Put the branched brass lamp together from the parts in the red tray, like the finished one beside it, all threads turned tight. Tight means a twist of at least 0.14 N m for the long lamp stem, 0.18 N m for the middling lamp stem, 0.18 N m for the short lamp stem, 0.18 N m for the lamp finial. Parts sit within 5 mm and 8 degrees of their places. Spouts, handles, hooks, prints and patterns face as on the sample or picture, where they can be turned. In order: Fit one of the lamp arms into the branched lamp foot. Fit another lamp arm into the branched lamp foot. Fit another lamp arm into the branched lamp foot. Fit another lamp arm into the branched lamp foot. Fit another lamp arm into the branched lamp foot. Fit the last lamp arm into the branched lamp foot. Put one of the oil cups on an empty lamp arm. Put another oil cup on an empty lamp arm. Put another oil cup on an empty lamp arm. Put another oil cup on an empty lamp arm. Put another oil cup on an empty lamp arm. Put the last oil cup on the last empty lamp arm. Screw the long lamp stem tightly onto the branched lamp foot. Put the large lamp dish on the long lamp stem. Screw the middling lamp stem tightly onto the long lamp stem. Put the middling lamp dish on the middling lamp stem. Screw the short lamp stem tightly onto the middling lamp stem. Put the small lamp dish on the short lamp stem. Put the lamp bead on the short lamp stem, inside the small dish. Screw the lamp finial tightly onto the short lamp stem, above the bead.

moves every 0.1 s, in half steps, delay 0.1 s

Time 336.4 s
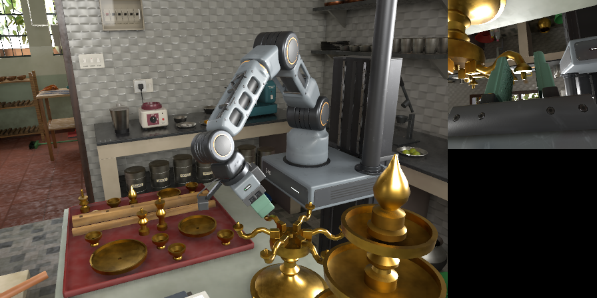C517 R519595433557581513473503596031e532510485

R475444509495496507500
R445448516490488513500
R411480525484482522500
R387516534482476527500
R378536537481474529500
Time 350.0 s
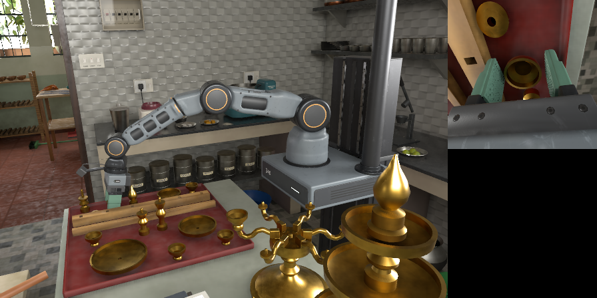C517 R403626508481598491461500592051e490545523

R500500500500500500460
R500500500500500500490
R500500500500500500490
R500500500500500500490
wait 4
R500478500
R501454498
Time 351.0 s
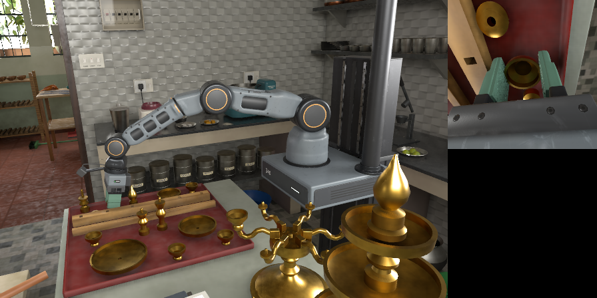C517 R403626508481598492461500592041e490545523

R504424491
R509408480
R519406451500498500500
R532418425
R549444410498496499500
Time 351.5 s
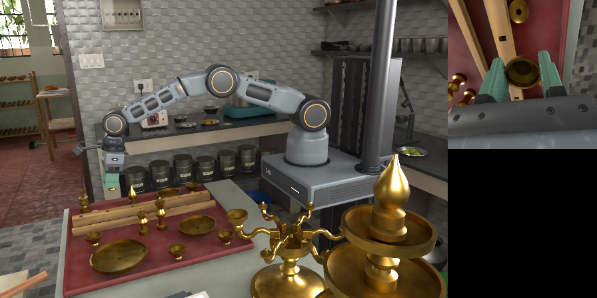C517 R407605500480598491460500592041e495532521

R563464403498496499500
R574472408498496499500
R585472413
R591472419498496499500
R594472423499496497500
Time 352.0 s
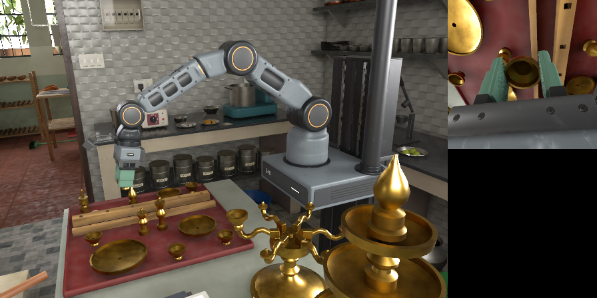C517 R427595476481598490457501590041e507515511

R595472426499496497500
R599472427498496499500
R600472430498496499500
R599472432
R599474432499496497500
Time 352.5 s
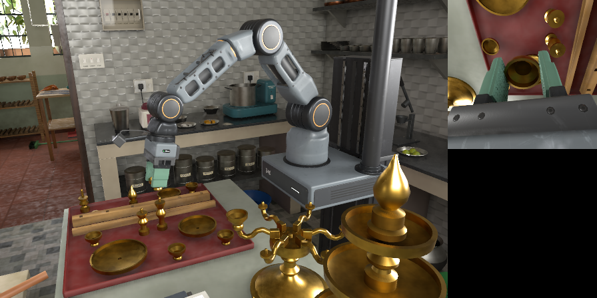C517 R454587457482598488454502589041e524502506

R601472432
R604472436498496499500
R605472438498496499500
R607472444500496500500
R611474450501496498500
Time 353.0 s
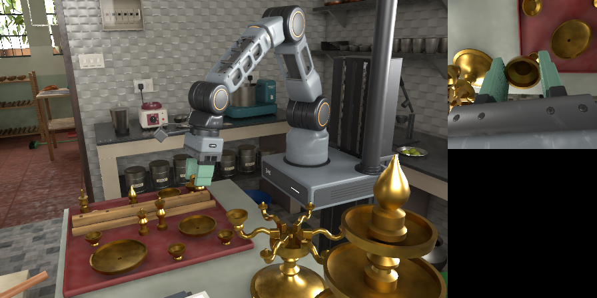C517 R486579438482598487451503587041e542493504

R615474460499496497500
R616480474498496499500
R606500487498496499500
R585522495
R549536497499498497500
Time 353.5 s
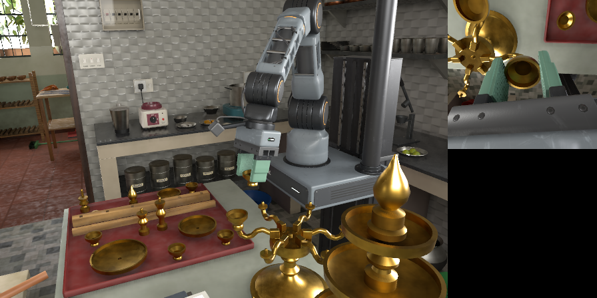C517 R513577433483597485448504585041e553489507

R518536499
R502522501
hold
R498500499
hold
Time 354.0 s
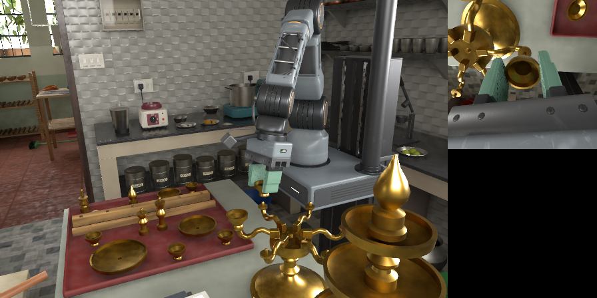C517 R517583433484598485448505585041e554489506

hold
R497502501
R496506500
R496508500501500498500
R498508499
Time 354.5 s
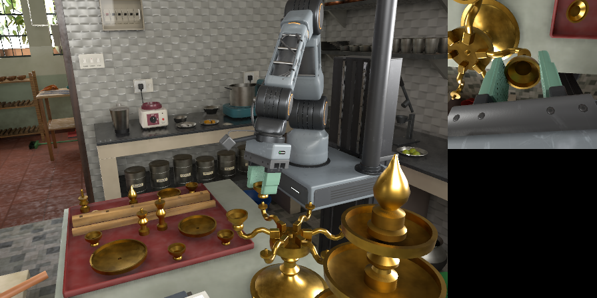C517 R517584433484598485448505585041e553490505

R500510500
R500512500
R500512500
R500510500
R500510500
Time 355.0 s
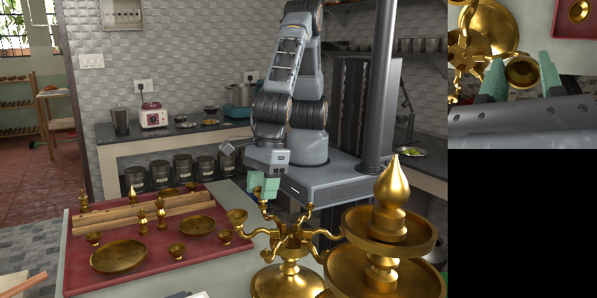C517 R516587433485598485448505585041e553491504

R500510500
R500510500
R500508500
R500506500
hold
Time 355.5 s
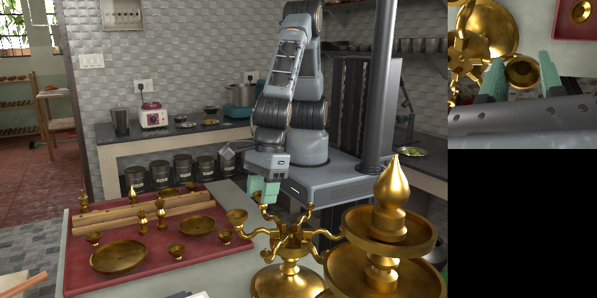C517 R516590432485598485448505585041e552491502

hold
R500500500500500500512
hold
hold
hold
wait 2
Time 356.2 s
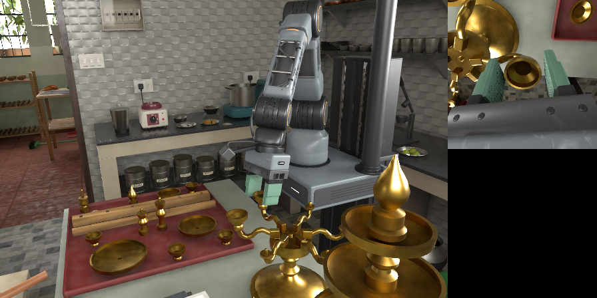C517 R516590432485598485448505585053e552491502

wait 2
R500478500
R499454502
R496424509500498500500
R489402521503496499504
R477402549507492499500
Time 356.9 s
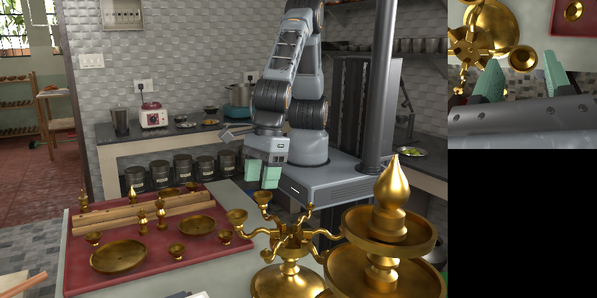C517 R516577434485598485447505584053e554489507

R466414575510486498500
R456432597513482495500
R451452609513480495500
R447468614513480495500
R445478618516478494500
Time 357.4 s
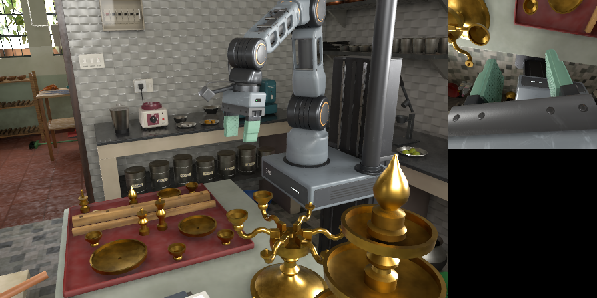C517 R505558457490599492435499576057e559484523

R444488620516478494500
R444494620514478493500
R446500620514478493500
R446506620515478491500
R446516620515478491500
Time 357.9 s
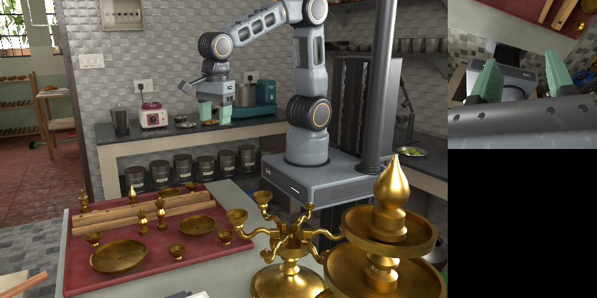C517 R489555489497600503420496560057e561484530

R445526618513478490500
R447542614512478492500
R449556609512480492500
R456574598510482491500
R460590587509484493500
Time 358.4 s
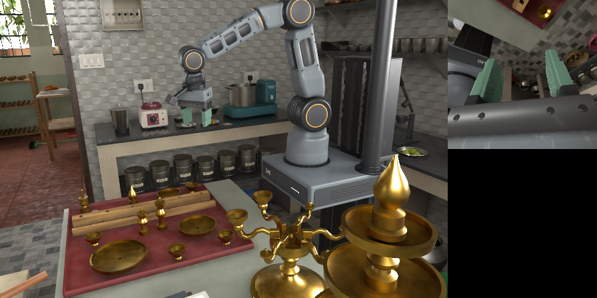C517 R475565518503599513410497543057e551485530

R468606573509486495500
R475616559506488496500
R482622542503492497500
R487626529503494497500
R492622518
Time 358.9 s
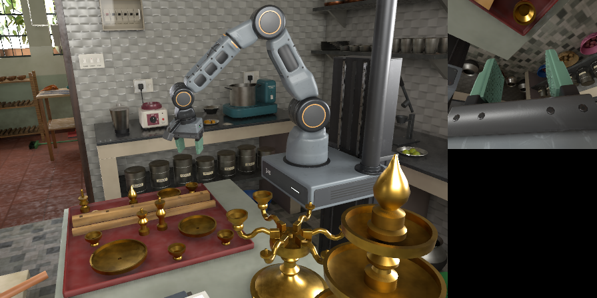C517 R467595535507598519406500534057e531492531

R496610509
R500582504500498500500
R501552503
R500526500
hold
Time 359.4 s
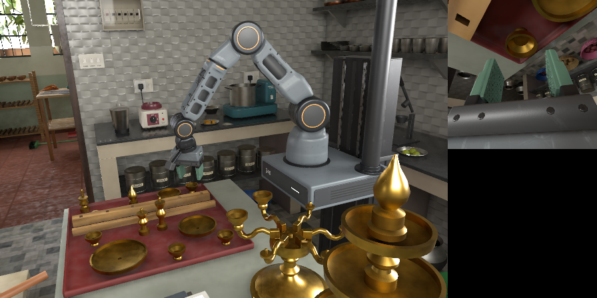C517 R466617537507598520405500532057e516502530

hold
hold
R501522503
R501542503499502502500
R501546503
R502534501
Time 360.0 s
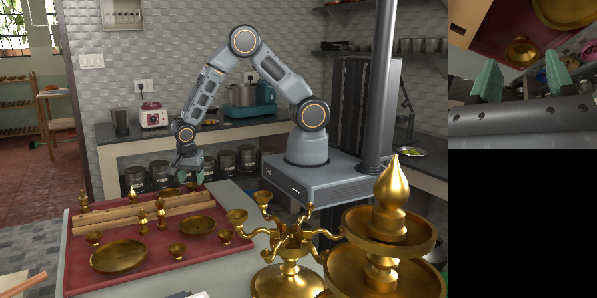C517 R466622537506598520405500533057e512505530

R500518500
R500506500
hold
R500500500500500500460
R500500500500500500460
R500500500500500500460
hold
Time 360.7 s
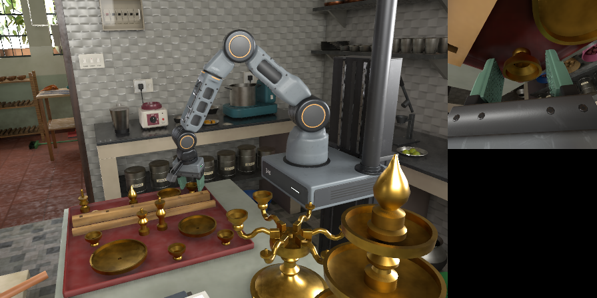C517 R466627537506598520406500533057e510508530

R500500500500500500460
R500500500500500500460
R500500500500500500490
R500500500500500500490
R500500500500500500490
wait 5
R500480500
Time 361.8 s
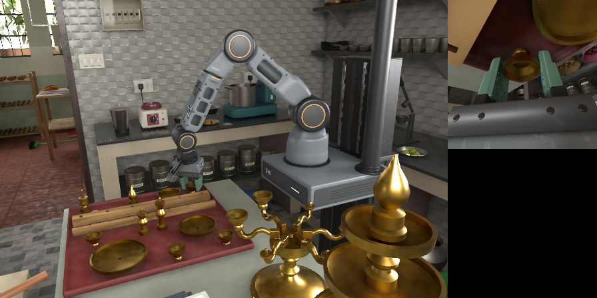C517 R466627537506598520406500533043e510508530

R502456496
R515434480500498500500
R528422460
R542422438500498500500
R553430423500498500500
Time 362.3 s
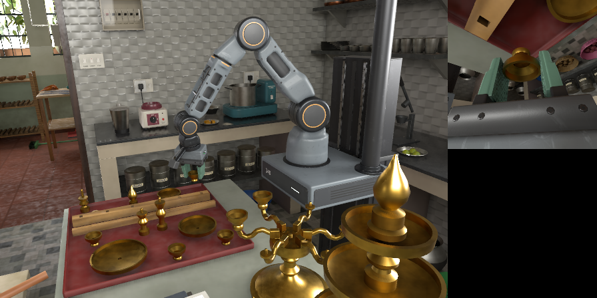C517 R470612531505598520405499532043e519499529

R561440413500496500500
R565448408498496499500
R566454407498496499500
R565460404
R568464403498498499500
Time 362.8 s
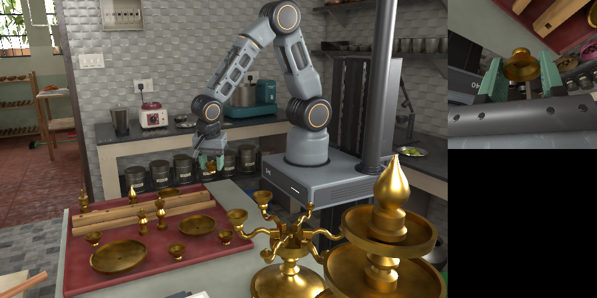C517 R488597507504598520404498528043e539489523

R568466403498496499500
R568470403498496499500
R569472401498496499500
R567472400498496499500
R568474398498496499500
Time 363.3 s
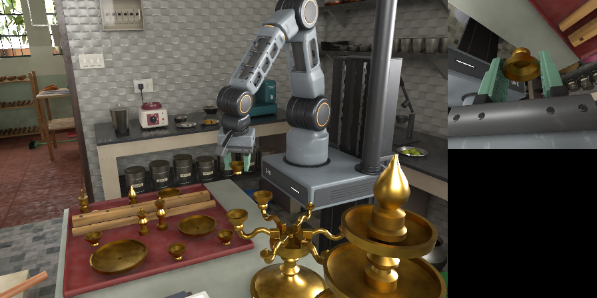C517 R507588481503598519403498525043e551486519

R569476399
R569476399498498499500
R569476399497496501500
R569480399498496499500
R568482397498496499500
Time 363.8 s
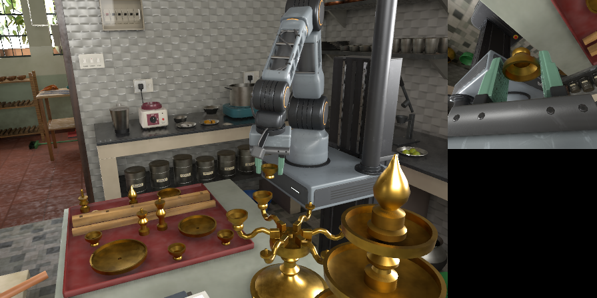C517 R529581452502598518402498521043e556488510

R568486397498496499500
R564496406
R556508420498498499500
R535522450
R514530478
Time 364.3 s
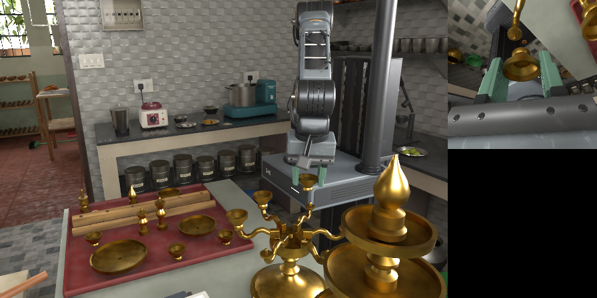C517 R544580431501598518402498518043e558492498

R502522494
hold
hold
hold
R499510508499498502500
R499516517498498504500
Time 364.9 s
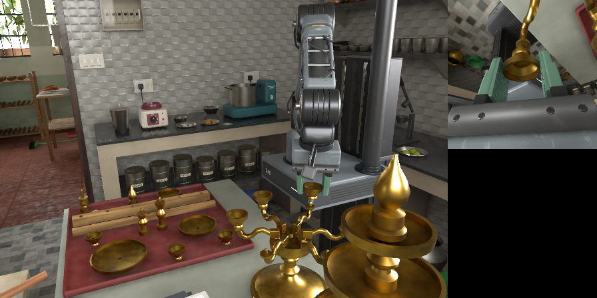C517 R545584430502599517402498518043e558494495

R501512513
hold
R500500500
hold
hold
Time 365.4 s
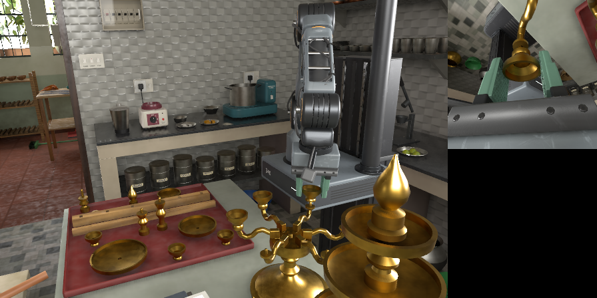C517 R545586432500599516402497518043e559494495

R502502501500502500500
R502506501501502498500
R499508502
R500508500
R500508500
R500508500
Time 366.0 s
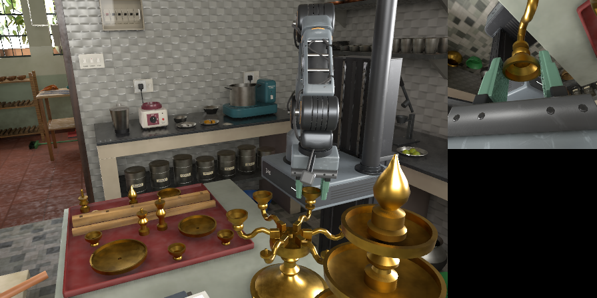C517 R545587432501599517402498518043e558494495

R500510500
R500508500
R500504500
hold
hold
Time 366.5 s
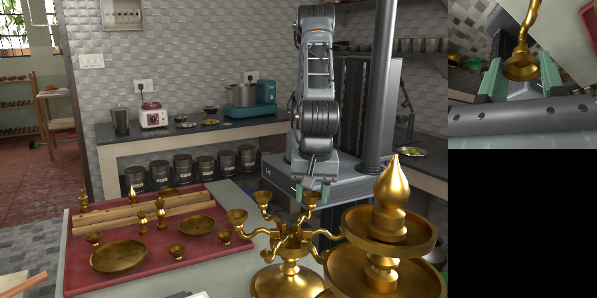C517 R545590432501599517402498518043e558495494

R499500502500500500510
hold
R500500500
hold
hold
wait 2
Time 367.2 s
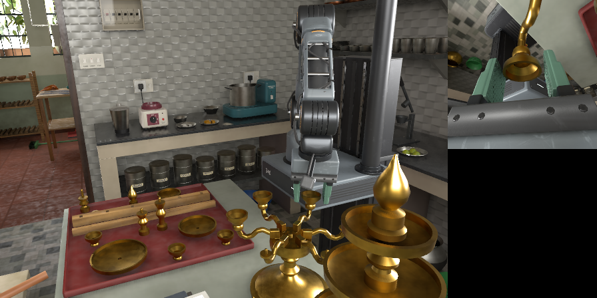C517 R545590432501599517402498518053e558495494

hold
R500480500
R500458504500500500504
R503442528498498499500
R506440557496494498500
R510466589496488498500
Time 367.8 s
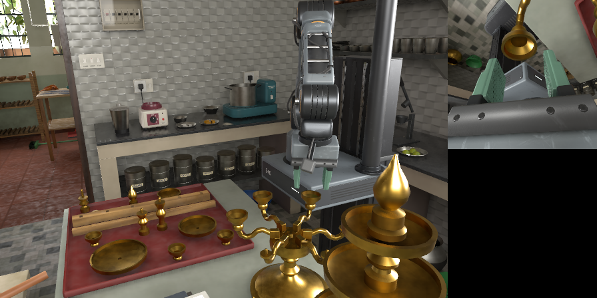C517 R545580436501599516402498517053e559492499

R506500612494484498500
R486528614494482498500
R463542606494480498500
R437552586494480498500
R417558567494480499500
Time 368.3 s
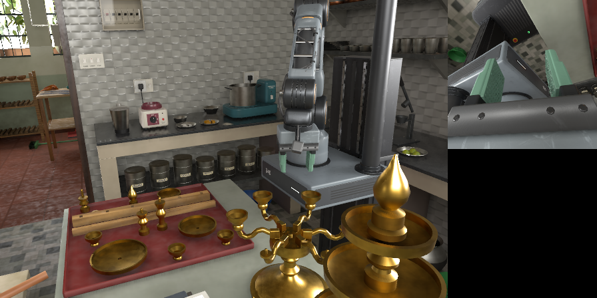C517 R541584464501599510400501501057e562484522

R402560545494482499500
R395560527496482500500
R392556499496480500500
R392548469493480501500
R398542439493482501500
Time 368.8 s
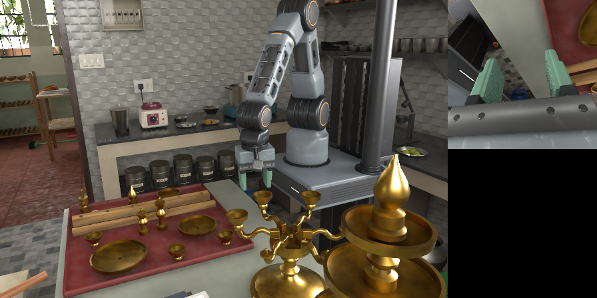C517 R514600470501600505401502483057e551487515

R409540422495484502500
R431554427495486502500
R451566446495490502500
R473562471497494501500
R490546487
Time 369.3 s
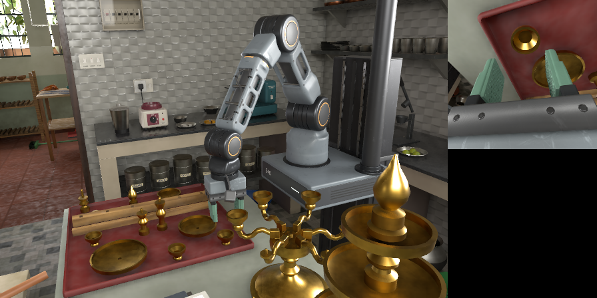C517 R495615454501600500404501471057e532502496

R500524496
hold
R500502500
hold
R500504500
R500520500
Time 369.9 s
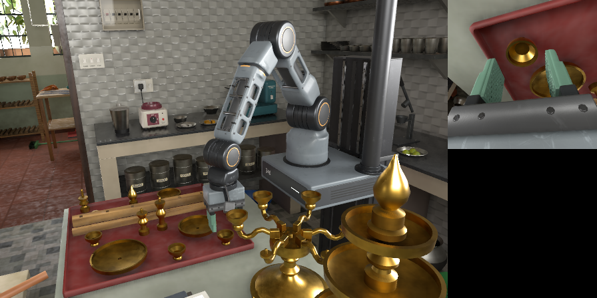C517 R495618453500600500404500470057e531504494

R501538498499500502500
R501542498
R501532498
R500518500
hold
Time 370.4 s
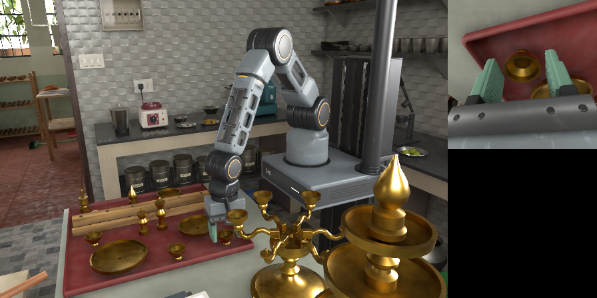C517 R495626453500600500404500471057e528508491

hold
R500498500500500500460
R500500500500500500460
R500500500500500500460
hold
R500500500500500500460
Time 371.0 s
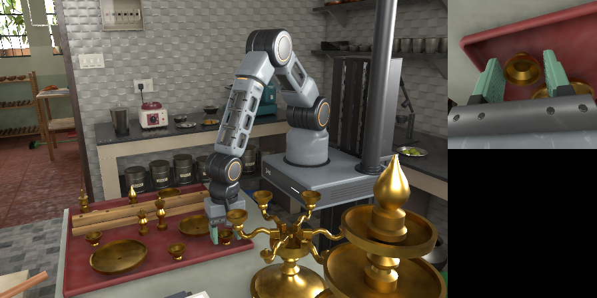C517 R495627453500600500404499470048e528509490

R500500500500500500490
R500500500500500500490
R500500500500500500490
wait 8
R500478500
R500452500
R501422498
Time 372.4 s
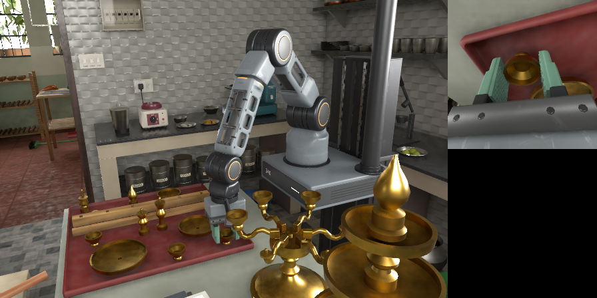C517 R495626453499600500404499471043e528508491

R503400497
R508382492
R514378488
R521378481500498500500
R531380474
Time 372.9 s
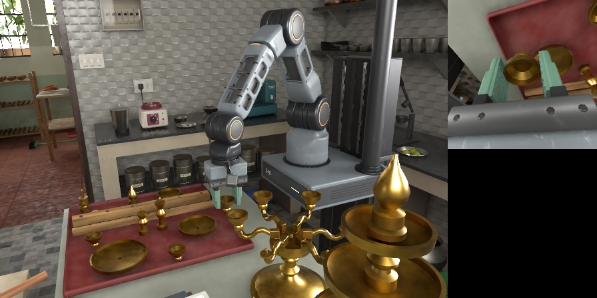C517 R497598451499600499404499471043e539495502

R544388464500496500500
R557400453
R571418441502496501500
R581438433502494501500
R591462426500492500500
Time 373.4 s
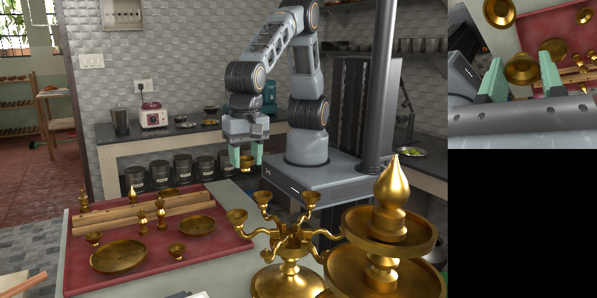C517 R511569441498600500405499467043e551489509

R597482422499494502500
R600498419499494502500
R600510419500492500500
R598522420500492500500
R593534425499494502500
